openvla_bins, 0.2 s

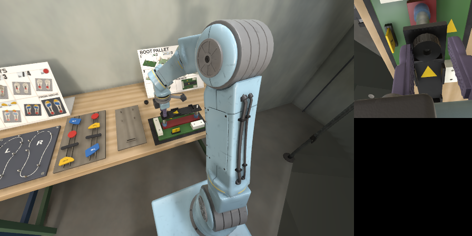R -60 -20 659, 0 69 73, -39 -67 63, 35. Camera 1448, 0 -69 -73

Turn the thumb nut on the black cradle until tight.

129 128 129 128 113 112 1
